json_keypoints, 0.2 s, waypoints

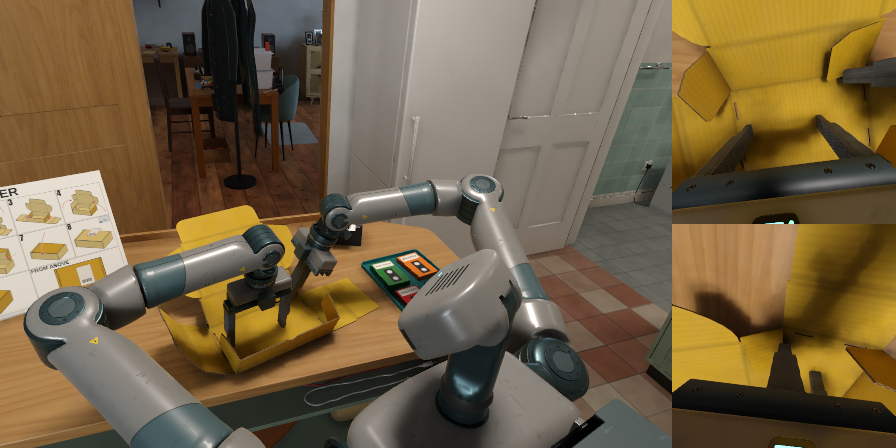R 622 -26 928, 19 38 -91, -98 -1 -20, 0. L 546 92 917, 18 1 -98, 5 -100 0, 116. Base. Camera -177 358 1631, 73 -47 -49, -52 -85 5
{"right": {"points": [599.3, -72.0, 1036.3, 631.4, -26.1, 929.8, 611.8, -26.2, 925.7]}, "left": {"points": [524.4, 90.9, 1034.5, 549.6, 24.0, 916.6, 543.0, 160.0, 916.5]}, "base": [0.0, 0.0, 0.000]}

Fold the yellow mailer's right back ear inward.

{"right": {"points": [600.6, -72.2, 1033.6, 632.7, -26.2, 927.1, 612.7, -26.3, 922.9]}, "left": {"points": [525.6, 92.1, 1019.8, 549.9, 25.0, 901.6, 543.3, 161.3, 901.7]}, "base": [0.0, -0.2, 0.000]}
